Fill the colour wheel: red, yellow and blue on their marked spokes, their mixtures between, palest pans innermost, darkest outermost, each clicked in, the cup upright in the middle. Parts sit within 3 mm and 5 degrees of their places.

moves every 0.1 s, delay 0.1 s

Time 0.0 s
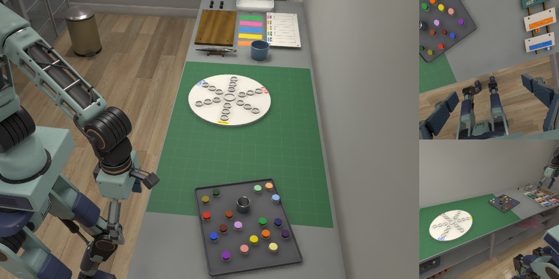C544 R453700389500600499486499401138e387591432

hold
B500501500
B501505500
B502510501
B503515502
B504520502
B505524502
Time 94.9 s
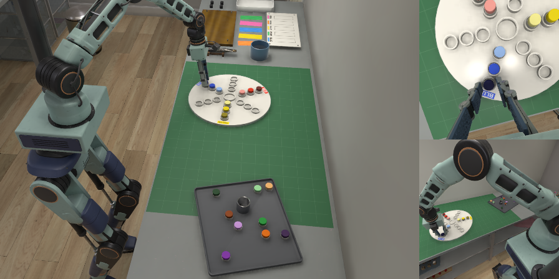C544 R497754609516599497486500401036e435632562

R512481471500500501500
R516487460
R518494454500501501500
R518499451500501501500
R519500449500501501500
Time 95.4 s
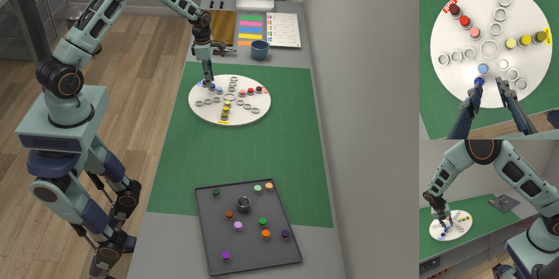C544 R503746593515599498486500401036e438623552

R519500450500501501500
R519500451
R520500451500501501500
R519500452500501502500
R519500451
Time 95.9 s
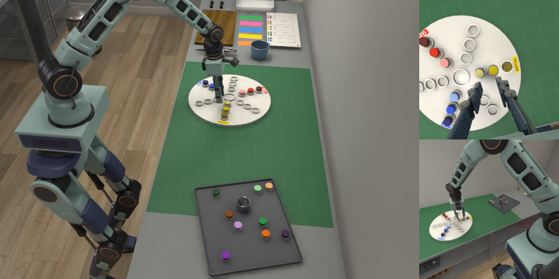C544 R514746565513599498484500401036e445619537

R519500451
R519500451500501501500
R519500451
R519500451
R519500452500501501500
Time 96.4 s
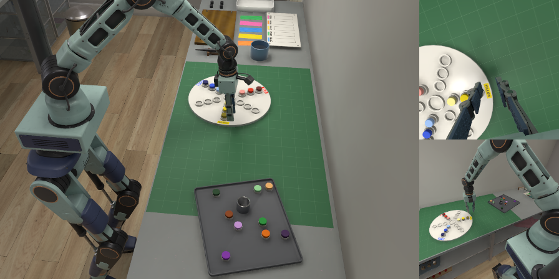C544 R524746538511599498483500401036e452619522

R519500450
R519500451500501501500
R519500452
R519500451
R519500452500501501500
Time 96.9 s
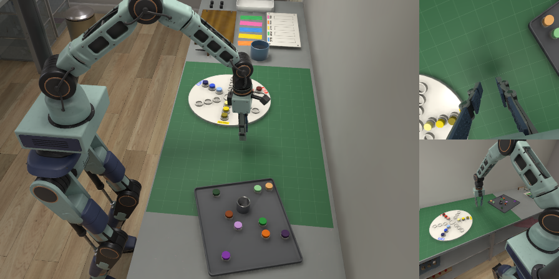C544 R534746511509600498482500402036e458623508

R519500451
R519501451
R518501451500501501500
R519501451
R519502453
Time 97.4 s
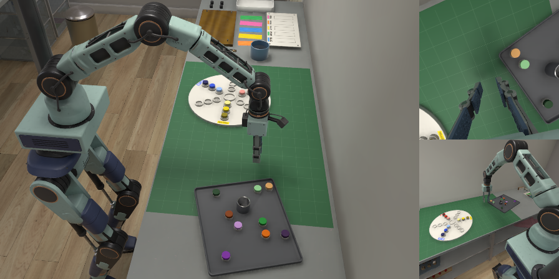C544 R543746486507600499481500402036e464632493

R516504459
R513507466499501500500
R509509478
R504509489500500500500
R501505496
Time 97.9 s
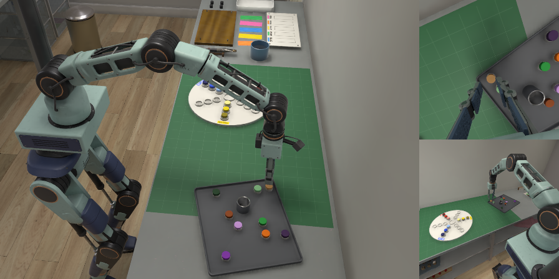C544 R552749464505600499479500402036e469645483

R501502499
hold
hold
R499509500
R499518501
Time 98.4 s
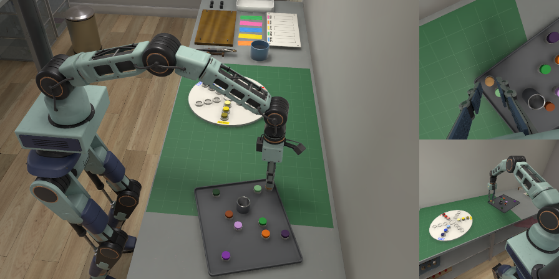C544 R552750463505600499479500402036e469646482

R499519501
R500512500500500500482
R500507500
hold
R500500500
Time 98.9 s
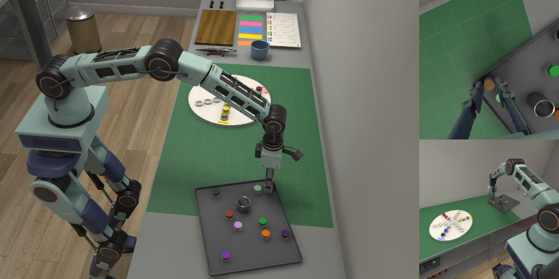C544 R552758463505600499479500402025e471650482

hold
hold
R500491500500500500490
R500481501
R499472507500499500500
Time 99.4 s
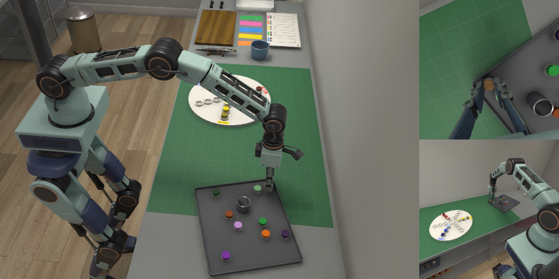C544 R552755463505600499479500402024e470649482

R497470517500497500500
R494476532500494501500
R493485545500492501500
R492494551500491500500
R492498552500491500500
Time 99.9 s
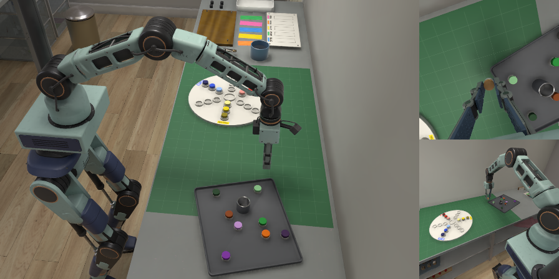C544 R549743479505600499489500401024e467638488

R491500552500491500500
R492500552500491501500
R492500552500491501500
R492500552501491500500
R492500551501491500500
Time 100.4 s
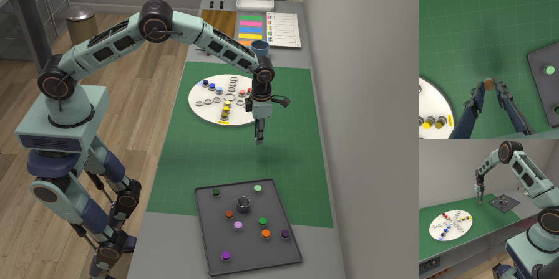C544 R545743507505600500506499400024e464632502

R492500551500491500500
R492500552500491500500
R491500551500491500500
R491500551501491500500
R492500551501491500500
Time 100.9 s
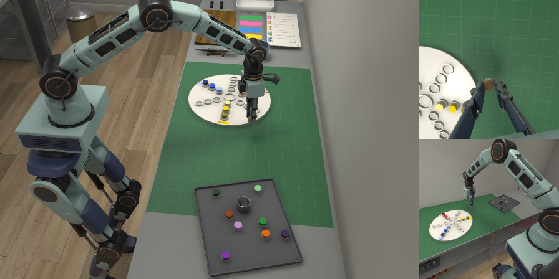C544 R541743535505600501523499403024e463631514

R492500552500491500500
R492500552500491500500
R492501551500491500500
R492503549501491500500
R493506543501493500500
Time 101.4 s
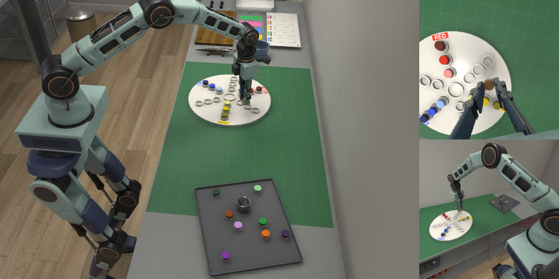C544 R536743564505600502540500408024e462635527

R494510535501494500500
R497511521
R499510510500498499500
R500506503
hold
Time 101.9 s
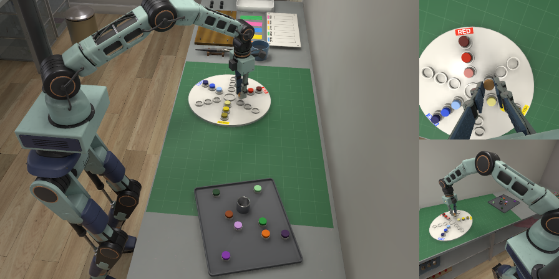C544 R534748577505600502547500412024e462642535

hold
hold
hold
R499508499
R499516499
R499515499
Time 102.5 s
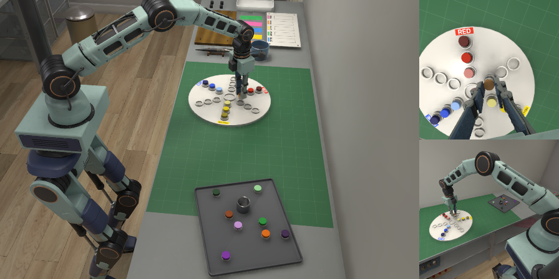C544 R534750577505600502547500412024e462642535

R500509500
R500506500
R500506500
R500506500
R500507500
